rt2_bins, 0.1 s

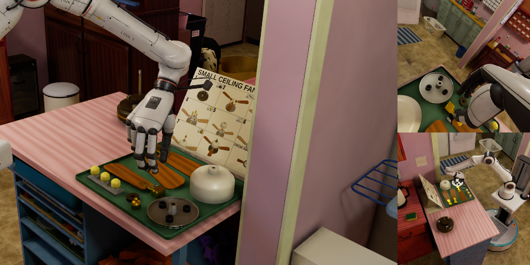R 307 -504 112, 0 -5 -100, -100 8 0, 42, tips 21 35 177, 34 98 178, 9 98 178, -14 57 94, -30 56 84. Base. Camera -763 -1047 765, 84 33 -42, 39 -92 6

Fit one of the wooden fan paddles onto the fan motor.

0 127 127 122 129 128 114 177 128 128 128 128 128 128 128 128 128 128 128 128 128 128 128 128 128 128
